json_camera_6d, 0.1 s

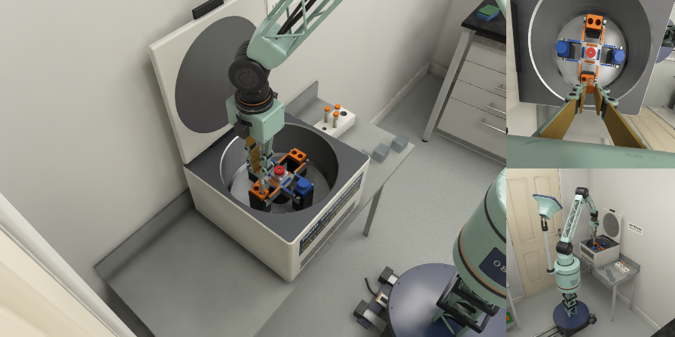R 19 -3 1094, 7 64 77, 74 48 -47, 20. Base. Camera 1167, -6 -64 -77
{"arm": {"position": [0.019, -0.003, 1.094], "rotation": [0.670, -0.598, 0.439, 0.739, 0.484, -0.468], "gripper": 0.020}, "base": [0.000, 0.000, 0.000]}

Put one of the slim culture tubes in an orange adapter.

{"arm": {"position": [0.020, 0.006, 1.104], "rotation": [0.671, -0.597, 0.440, 0.739, 0.487, -0.466], "gripper": 0.000}, "base": [0.000, 0.000, 0.000]}
